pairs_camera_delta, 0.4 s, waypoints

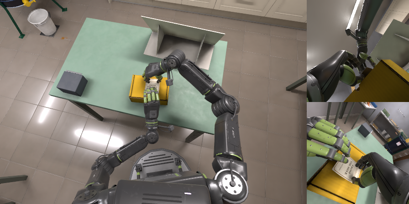R -1 -114 900, 4 34 94, -99 -9 8, 36, tips 15 22 124, 21 72 125, 4 73 125, -12 73 122, -27 75 109. L -5 -50 853, -16 -84 51, -16 53 83, 32, tips 16 -23 123, 21 -70 126, 4 -70 125, -13 -70 121, -27 -73 109. Base. Camera 909, -4 -34 -94

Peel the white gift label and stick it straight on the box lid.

R: position x=+1 y=+0 z=+2 rotation rx=-0.1 ry=+0.0 rz=+0.0 grip=+2 thumb thumb_x=-1 thumb_y=-2 thumb_z=+0 index index_x=+0 index_y=+0 index_z=+0 middle middle_x=+0 middle_y=+0 middle_z=+0 ring ring_x=+0 ring_y=+0 ring_z=+0 little little_x=+0 little_y=+1 little_z=+0 | L: position x=-2 y=-1 z=+4 rotation rx=-0.2 ry=-0.4 rz=+0.0 grip=+36 thumb thumb_x=-1 thumb_y=+30 thumb_z=-1 index index_x=+0 index_y=-6 index_z=+0 middle middle_x=+0 middle_y=-6 middle_z=+0 ring ring_x=+0 ring_y=-7 ring_z=+0 little little_x=+0 little_y=-6 little_z=+0 | base forward=+0 left=+0 turn_left=+0.0
